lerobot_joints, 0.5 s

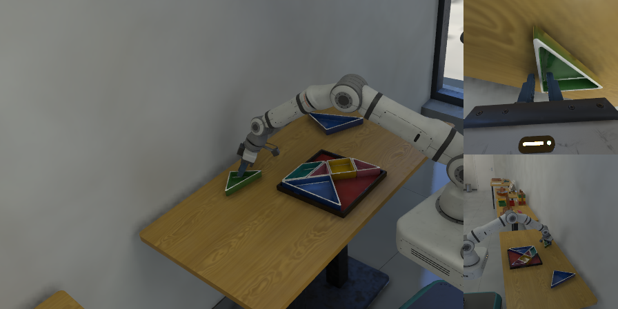R joints -21 59 65 22 32 -40, 776 324 30, 32 33 -89, -71 70 0, 20. Torso joints 412. Base. Camera -555 1165 1127, 72 -44 -54, -59 -80 -14
{"j1.pos": -21.2, "j2.pos": 59.1, "j3.pos": 65.2, "j4.pos": 21.5, "j5.pos": 32.0, "j6.pos": -40.3, "grip.pos": 18, "t1.pos": 412.0, "forward.pos": 0.0, "left.pos": 0.0, "turn_left.pos": 0.0}

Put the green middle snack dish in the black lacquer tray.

{"j1.pos": -21.2, "j2.pos": 59.2, "j3.pos": 65.1, "j4.pos": 21.5, "j5.pos": 32.0, "j6.pos": -40.3, "grip.pos": 0, "t1.pos": 412.0, "forward.pos": 0.2, "left.pos": 0.0, "turn_left.pos": 0.0}
